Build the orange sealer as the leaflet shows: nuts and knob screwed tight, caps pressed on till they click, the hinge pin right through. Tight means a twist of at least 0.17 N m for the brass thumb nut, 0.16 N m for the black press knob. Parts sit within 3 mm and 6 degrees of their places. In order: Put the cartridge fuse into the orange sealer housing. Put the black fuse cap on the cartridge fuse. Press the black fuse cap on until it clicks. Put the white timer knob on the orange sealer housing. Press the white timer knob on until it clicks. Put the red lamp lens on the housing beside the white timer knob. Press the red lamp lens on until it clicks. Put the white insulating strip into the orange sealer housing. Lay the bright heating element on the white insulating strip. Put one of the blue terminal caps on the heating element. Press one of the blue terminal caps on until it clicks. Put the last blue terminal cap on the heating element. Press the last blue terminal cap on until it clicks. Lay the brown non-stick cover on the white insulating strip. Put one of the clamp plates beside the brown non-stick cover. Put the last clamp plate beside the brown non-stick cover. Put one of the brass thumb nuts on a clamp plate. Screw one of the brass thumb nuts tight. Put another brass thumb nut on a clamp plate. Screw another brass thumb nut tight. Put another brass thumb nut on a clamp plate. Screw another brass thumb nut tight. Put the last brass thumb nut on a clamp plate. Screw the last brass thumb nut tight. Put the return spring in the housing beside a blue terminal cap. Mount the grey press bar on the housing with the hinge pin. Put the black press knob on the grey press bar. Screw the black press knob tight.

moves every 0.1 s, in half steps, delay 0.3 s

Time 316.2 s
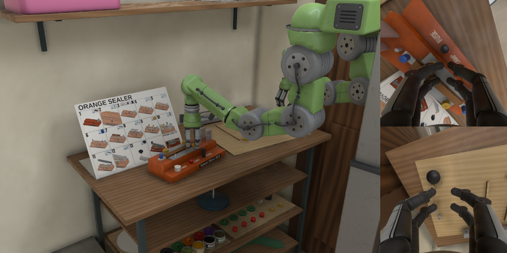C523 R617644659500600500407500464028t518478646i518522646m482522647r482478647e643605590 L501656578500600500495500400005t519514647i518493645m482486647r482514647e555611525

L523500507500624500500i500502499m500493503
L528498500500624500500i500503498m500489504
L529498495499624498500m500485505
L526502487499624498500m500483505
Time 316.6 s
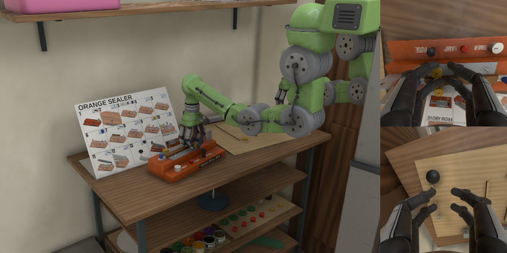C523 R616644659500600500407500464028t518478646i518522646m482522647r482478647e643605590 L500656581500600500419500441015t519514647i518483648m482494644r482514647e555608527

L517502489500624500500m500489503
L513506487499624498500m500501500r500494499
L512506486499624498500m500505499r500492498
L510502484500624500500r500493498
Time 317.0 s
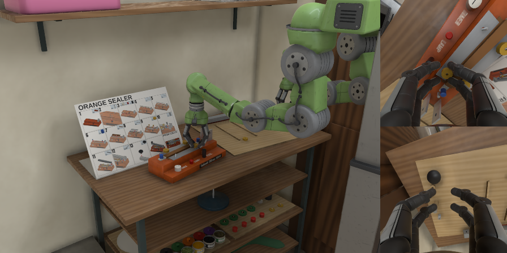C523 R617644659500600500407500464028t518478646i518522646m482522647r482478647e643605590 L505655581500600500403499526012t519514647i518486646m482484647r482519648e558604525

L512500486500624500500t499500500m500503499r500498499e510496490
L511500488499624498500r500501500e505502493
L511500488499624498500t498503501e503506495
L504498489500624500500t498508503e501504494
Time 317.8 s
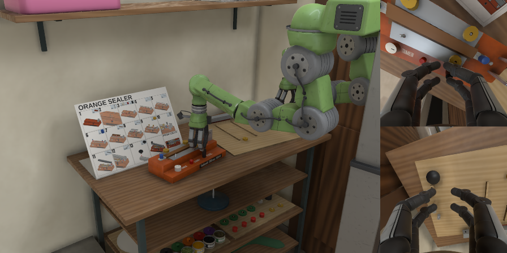C523 R616644658500600500407500464028t518478646i518522646m482522647r482478647e643605590 L507656575499600500544500590004t519506643i518486646m482486647r482514646e561602521

Lt501501500
Lt501495499
Lt501494498
hold
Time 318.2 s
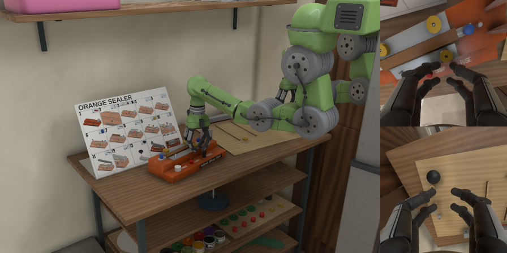C523 R616644659500600500407500464028t518478646i518522646m482522647r482478647e643605591 L505656574500600500594500535018t517520648i518486646m482486647r482514646e561601520

hold
L504490502500454500500t500501500i500498500m500499500r500502500
L509482505500408500500
L512486508500386500500
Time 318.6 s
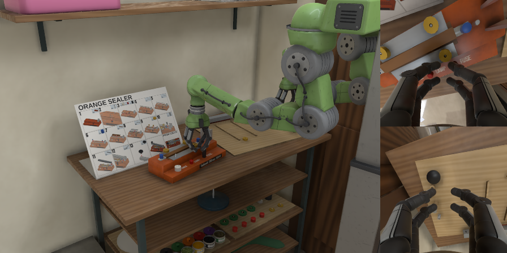C523 R617644659500600500407500464028t518478646i518522646m482522647r482478647e643605590 L506656574500600500594500533013t518515647i518486646m482486647r482514646e561601520

L510494510500384500500m500499500
L507498509500382500500
L504498512500382500500
L500500513500384500500
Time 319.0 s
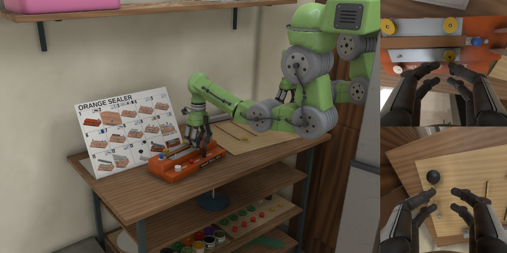C523 R616644659500600500407500464028t518478646i518522646m482522647r482478647e643605590 L507654575500600500565500576015t518516647i518485646m482485647r482516646e561603521

L497500512500384500500
L496498511500384500500
L495498509501384502500
L492498509501384502500
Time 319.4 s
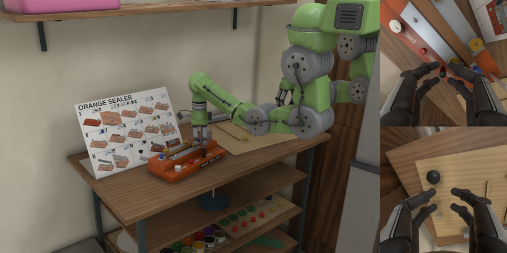C523 R616644659500600500407500464028t518478646i518522646m482522647r482478647e643605590 L508654578500600500487500599016t518516647i518484646m482484647r482516646e559607523

L489500506500384500500
L487498503500384500500
L487500500500384500500
L488498497500384500500
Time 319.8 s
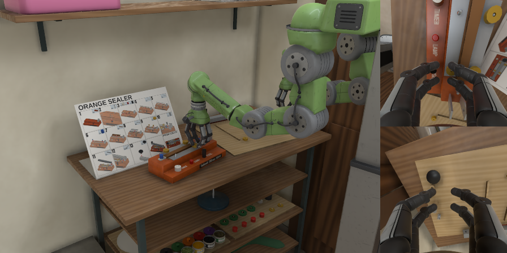C523 R616644659500600500407500464028t518478646i518522646m482522647r482478647e643605590 L506654580500600500418500557016t518516647i518484646m482484647r482516646e557611526

L487498493500384500500e487506506
L488498492500384500500e490504503
L490500487500384500500e492502499
L492498486500384500500e495500497
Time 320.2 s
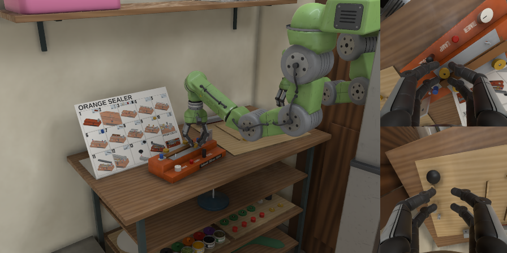C523 R616644659500600500407500464028t518478646i518522646m482522647r482478647e643605590 L503654581500600500403500477016t518516647i518484646m482484647r482516646e555614528

L494498487500384500500e498498494
Re498502501 L499500486500384500500e503496490
L500500484500384500500e504500492
L505498483500384500500
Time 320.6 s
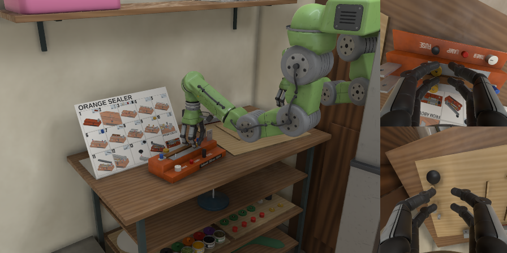C523 R616644659500600500407500464028t518478646i518522646m482522647r482478647e643605590 L501654579500600500452500412016t518516647i518484646m482484647r482516646e553615527

L506498485500384500500
L507498487500384500500
L511500488500384500500
L514502492500384500500
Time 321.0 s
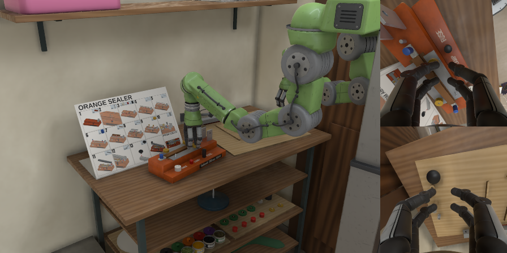C523 R616644659500600500407500464028t518478646i518522646m482522647r482478647e643606591 L501654576500600500533500406016t518516647i518484646m482484647r482516646e554615526

L515504493500392500500
L509502495500430500500
L505502496500472500500
Le505470496
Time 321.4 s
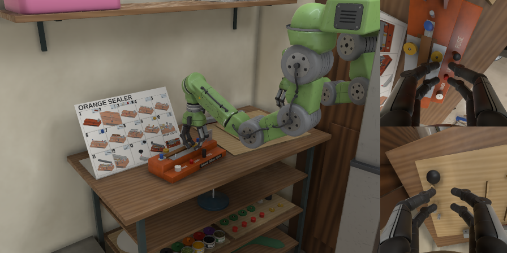C523 R616644659500600500407500464028t518478646i518522646m482522647r482478647e643606591 L503654574500600500592500461016t518516647i518484646m482484647r482516646e555619525

hold
L499498498500504500500t500498500i500501500m500502500r500498500
L499504498500512500500t500496499i500504499m500506498r500495499
Re498502501 L497510500500528500500t500499500i500501500m500501500r500498500e502494499
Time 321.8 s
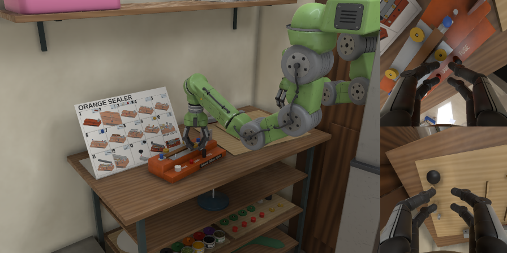C523 R616644659500600500407500464028t518478646i518522646m482522647r482478647e643606591 L504655574500600500600500492015t518516647i518485646m482484647r482516646e556620524

L493510501500566500500
L490504503500602500500
L492504509500620500500i500499501m500499500
L497504515500624500500
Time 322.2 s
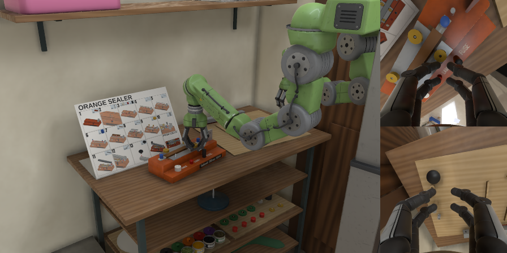C523 R616644659500600500407500464028t518478646i518522646m482522647r482478647e643606591 L503656574500600500598500482011t518513646i518487646m482488646r482513646e556620524

L505504522500626497500
L511504524499628498500i500499502
L512500521500628500500i500492504
L511502517500626500500i500489505
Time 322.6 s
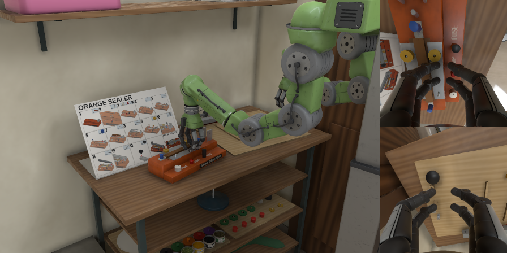C523 R616644658500600500407500464028t518478646i518522646m482522647r482478647e643606591 L499656574499600500558501419011t518514647i518487645m482486647r482513646e554616524

L508502514500624500500i500488505
L507502512500624500500i500487504
L510502510500624500500i500491503
L519500505500624500500i500500499
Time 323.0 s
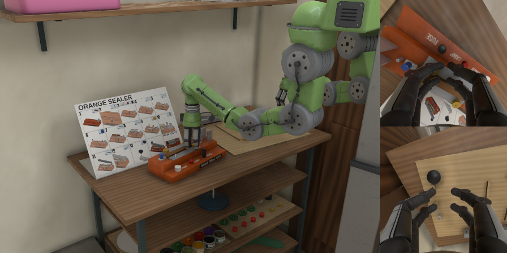C523 R617644659500600500407500464028t518478646i518522646m482522647r482478647e643606591 L501656578500600500472500404006t518514647i518493645m482486646r482513646e554612526

L526500500500624500500i500504498m500494502
L526502494500624500500i500505498m500491504
L521502488500624500500m500490504
L517502489500624500500m500496502
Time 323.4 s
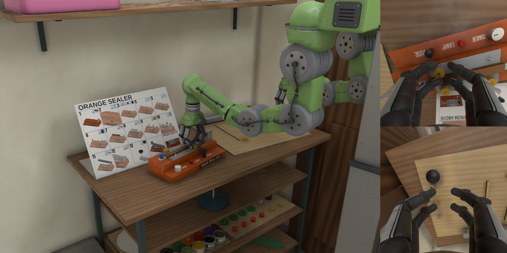C523 R616644659500600500407500464028t518478646i518522646m482522647r482478647e643606591 L501656582500600500408500460018t518514647i518481649m482492644r482513646e555609527

L514504489497624500500m500501500
L514504486497624500500r500491498
L512500486500624500500m500502499r500491498
L512500486502624499500r500497499
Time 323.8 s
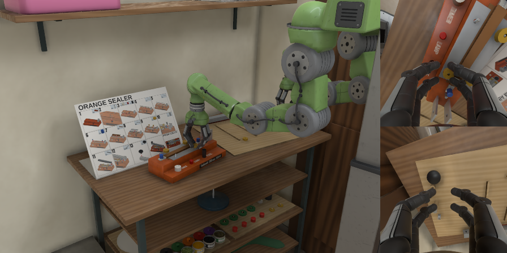C523 R617644658500600500407500464028t518478646i518522646m482522647r482478647e643606590 L506656581499600501411499546013t518514647i518485647m482483648r482521648e558606525

L513500487500624497500t499500500m500501499r500501500
L514500489499624498500
L507498489500626500500t498507503e502498496
L500500490500626500500t498510504e498506497
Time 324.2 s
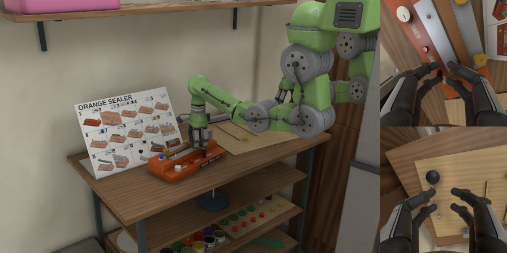C523 R616644658500600500407500464028t518478646i518522646m482522647r482478647e643606591 L506656577499600500480499598011t521512646i518486647m482485647r482512646e560603522

L493498495500624500500t498514505
L489498496500616500500t499514505e494492502
L492500496500576500500t500512504e494500502
Lt501502501
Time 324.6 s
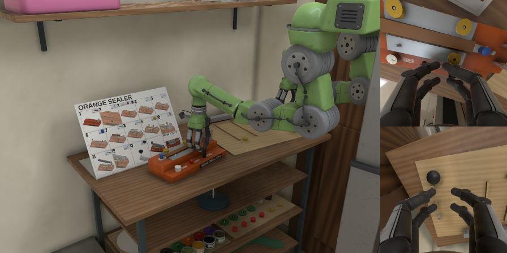C523 R617644658500600500407500464028t518478646i518522646m482522647r482478647e643606591 L507656574500600500563500578004t518506643i518486647m482486646r482514646e561602520

Lt501496499
Lt501494498
L503500498500500500500
L502500499
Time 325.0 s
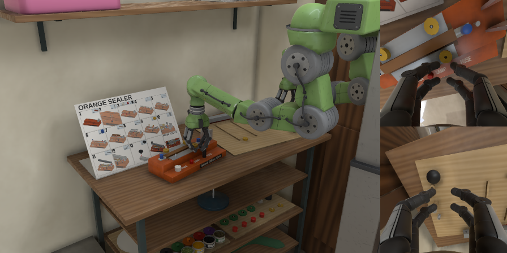C523 R616644659500600500407500464028t518478646i518522646m482522647r482478647e643606591 L505656574500600500595500532019t517520649i518486647m482486646r482514646e561601520

L503494500500474500500t500501500i500499500m500498500r500502500
L507484502500430500500
L512482506500396500500
L512490508500386500500
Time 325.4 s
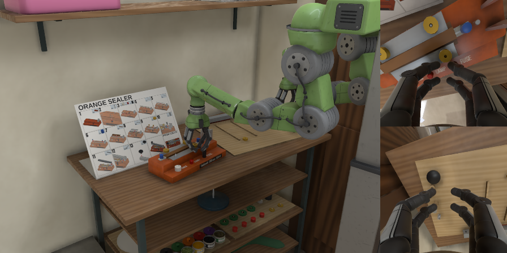C523 R616644659500600500407500464028t518478646i518522646m482522647r482478647e643606591 L506656574500600500595500532013t518514647i518486647m482486646r482514646e561601520

L509496511500384500500
L503498513500384500500
L494498515501382502500t502499499
L486498514500382503500t504499499
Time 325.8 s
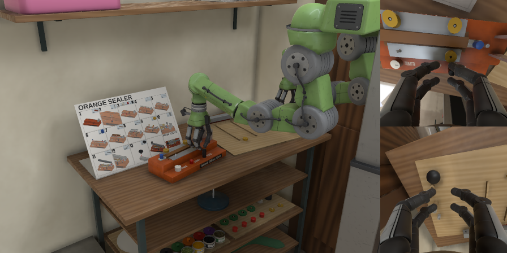C523 R616644659500600500407500464028t518478646i518522646m482522647r482478647e643606591 L508654575500600500557500582016t517516647i518485647m482484646r482516647e561604521

L480500513500382503500
L489502512500384500500t501500500
L493498508500384500500
L494498505500382500500
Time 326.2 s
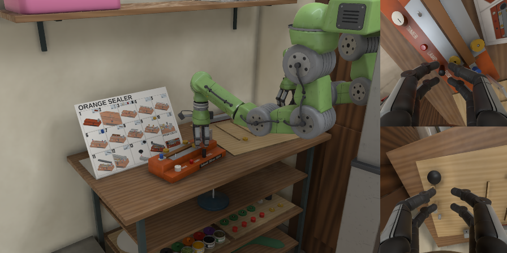C523 R617644659500600500407500464028t518478646i518522646m482522647r482478647e643606591 L508654578500600500477500597015t518515646i518485647m482484646r482516647e560607523

L491496505500382500500
L486498501500384500500
L485500497500384500500
L485500494500384500500
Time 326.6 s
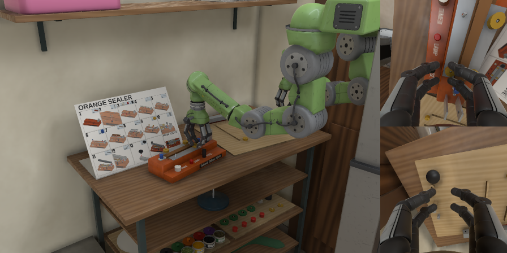C523 R616644659500600500407500464028t518478646i518522646m482522647r482478647e643606591 L506654581500600500412500548015t519515646i518485647m482484646r482516646e557611526

L487498493500384500500e491506502
L490498490500384500500e494500499
L493498488500382500500e496500498
L494498487500384500500e498502497
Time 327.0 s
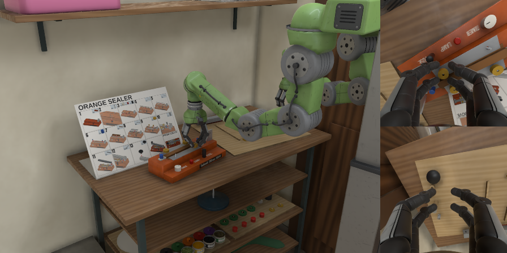C523 R616644659500600500407500464028t518478646i518522646m482522647r482478647e643606591 L503654581500600500406500467015t519516646i518485647m482484646r482516646e554614528

L496498485500384500500e501502494
L498500484500384500500e501502494
L502500483500384500500e504500492
L505500483500384500500e505500491
